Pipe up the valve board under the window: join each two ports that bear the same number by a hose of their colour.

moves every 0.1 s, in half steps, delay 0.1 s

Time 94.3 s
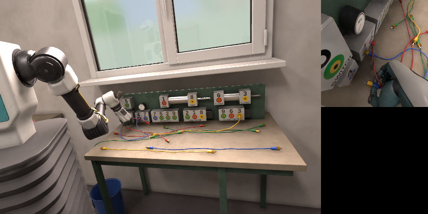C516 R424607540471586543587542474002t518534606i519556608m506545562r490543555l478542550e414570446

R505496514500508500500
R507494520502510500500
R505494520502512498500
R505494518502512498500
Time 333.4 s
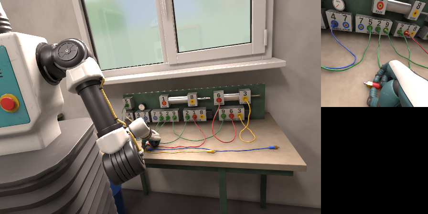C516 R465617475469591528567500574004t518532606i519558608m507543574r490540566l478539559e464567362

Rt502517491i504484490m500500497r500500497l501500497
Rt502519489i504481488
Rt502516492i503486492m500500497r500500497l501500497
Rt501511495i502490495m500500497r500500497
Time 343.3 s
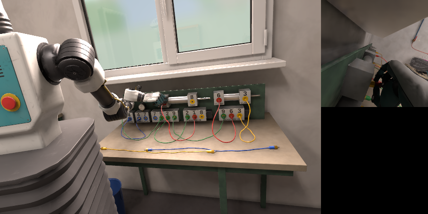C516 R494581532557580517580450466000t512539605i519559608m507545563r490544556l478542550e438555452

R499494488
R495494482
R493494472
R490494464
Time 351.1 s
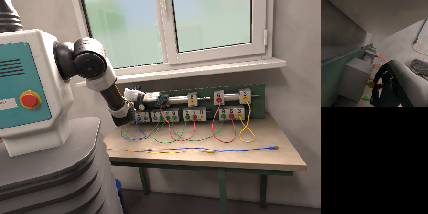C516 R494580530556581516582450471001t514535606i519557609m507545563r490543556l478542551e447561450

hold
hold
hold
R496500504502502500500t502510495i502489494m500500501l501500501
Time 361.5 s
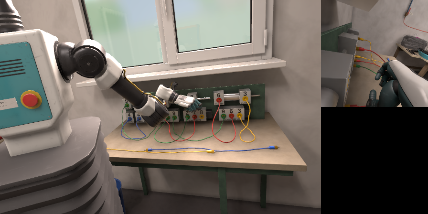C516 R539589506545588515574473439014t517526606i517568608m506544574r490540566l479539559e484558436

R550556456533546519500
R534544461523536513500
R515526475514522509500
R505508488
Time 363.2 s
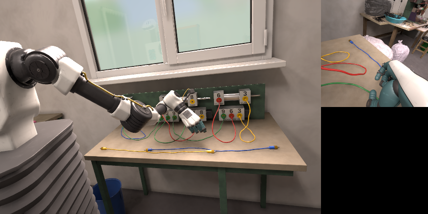C516 R538602468543589515529502404014t517526606i517568608m506544574r490540566l479539559e468554417

B512530468
B507517482
hold
hold
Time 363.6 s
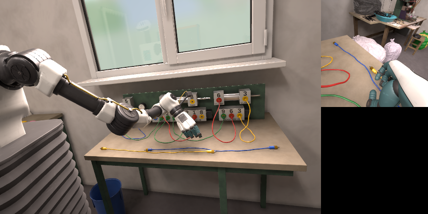C516 R532602456544589510520502402014t517526606i517568608m506544574r490540566l479539559e456554413

hold
hold
hold
hold
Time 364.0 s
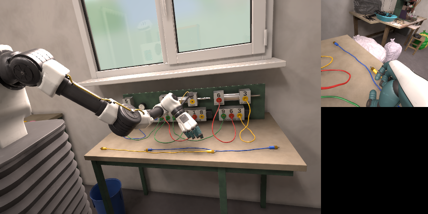C516 R533603456544589510520502402014t517526606i517568608m506544574r490540566l479539559e457554413

hold
hold
hold
hold
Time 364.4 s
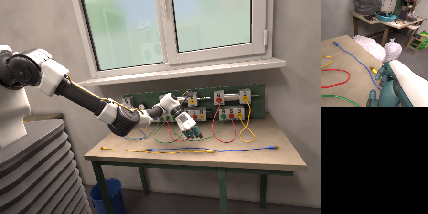C516 R532603456544589510520502402014t517526606i517568608m506544574r490540566l479539559e456554413

hold
R501500482500502502500
R508504462498506504500
R513508440498510506500
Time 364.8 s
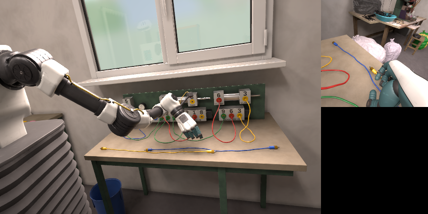C516 R533603454544589510519502402014t517526606i517568608m506544574r490540566l479539559e457554412

R515510433496510508500
R513506436496510508500
R508502452498508506500
R501498474
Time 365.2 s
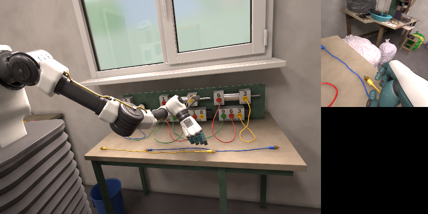C516 R535605444540591505513500401014t517526606i517568608m506544574r490540566l479539559e461550405

hold
hold
hold
hold
R504508496500502500500i500499499
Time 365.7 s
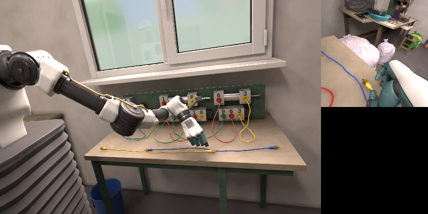C516 R536606440539592504511500401014t517526606i517568608m506544574r490540566l479539559e462549403

R510520490
R517532487500504498500i500499500
R519536487498506498500
R512536491
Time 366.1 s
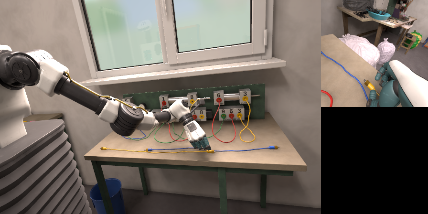C516 R539611439540592503509500400014t517526606i517567608m506544574r490540566l479539559e461550406

R504532494
R500522496500500498500
R498512498
hold
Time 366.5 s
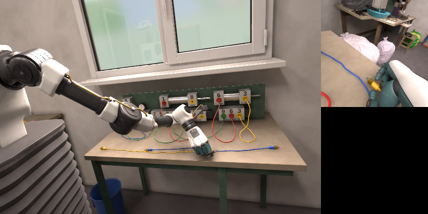C516 R540617438540592502507499400014t517526606i517567608m506544574r490540566l479539559e458552413

Rt501501501
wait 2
Rt500505500i500495500
R498500498
Ri501495500
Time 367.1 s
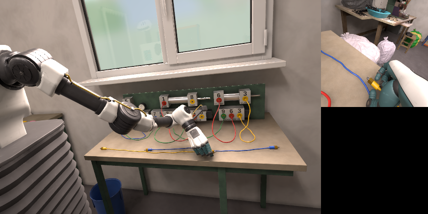C516 R540617438540591503508500400013t517527606i517566608m506544574r490540566l479539559e458552414

Ri501495500
Rt500497500i501495500
Rt500497500i501495500
Ri500494500
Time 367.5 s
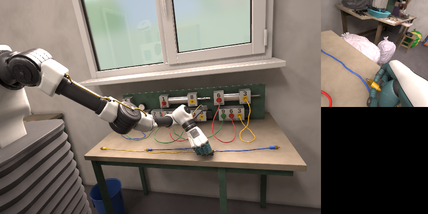C516 R540617438540591503508500400007t517530606i518560608m506544574r490540566l479539559e458552414

Ri500495500
Ri501495499
Rt500504499i501496497m500500499
Rt501514496i502488492m500500497r500500498l500500498
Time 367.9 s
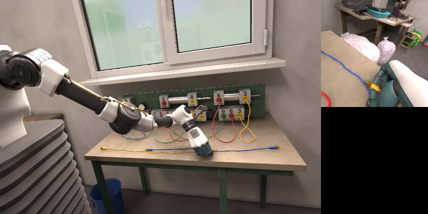C516 R540617438540591502507499400007t517528606i519555609m506544574r490540566l479539559e458552414

Rt502521491i504482486r500500497
Rt502522489i504479485m500500497l501500497
Rt502521488i504478483m500500497r500500497
Rt503521488i505477483m500500497r500500497l501501498
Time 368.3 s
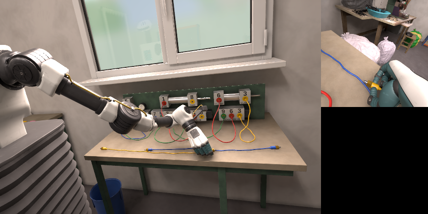C516 R541617438540591503507499400001t518533606i519554608m506544571r490540563l479539557e458552414

Rt503521487m500500497r500500497l501501498
Ri506476482m500500497r500500497l500500498
Rt503524484i506473478m500500497l500500498
R496494494496498502500t503527481i507472475m500500497r500501497l500500498
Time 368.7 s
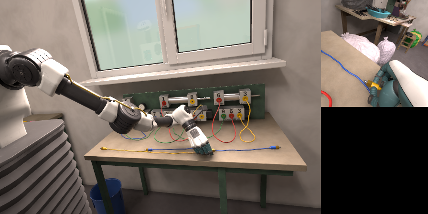C516 R540617438540591502507499400001t518534606i519555609m506544567r490540560l479540554e458552414

R496486494494494504500t504527480i508471474m500500497l500501498
R498476494488488503500
R498464498486482505500t504524484i507473478m500501498r499501498l500501499
R496458496480480507500t503520487i506475482m500501498l500501498
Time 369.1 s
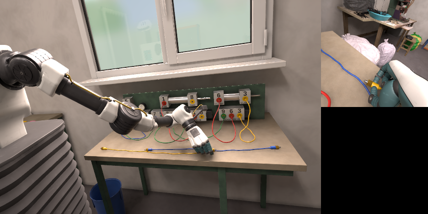C516 R540615437539592500511495401000t517535606i518556609m506544564r491541557l479541552e458552413

R494454492476476509500t502516491i505479486m500501497r500501498
R491452482467472513500t502512492i504482488m500501498r500501499l500501499
R489446470459470516500t502513492m500501500r500502499
R488440461451468518500
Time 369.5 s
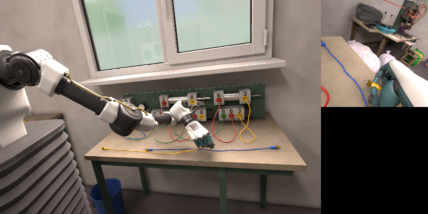C516 R540608436533594491528481406001t517534607i518556610m506545561r490542555l478542550e460552408

R488440461451468518500
R489448468457474514500t502515491i505480486m500499501r500500501l500500501
R491460476470482511500i504481487
R493478486482490505500t502513493i504482488
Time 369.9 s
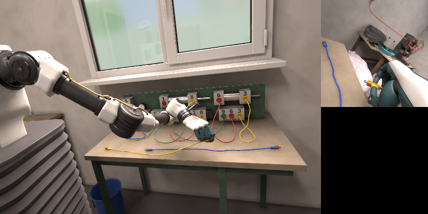C516 R538597428527591468549458424002t517534606i518555610m506546562r490543555l478542550e462550400

hold
hold
R498496500
hold
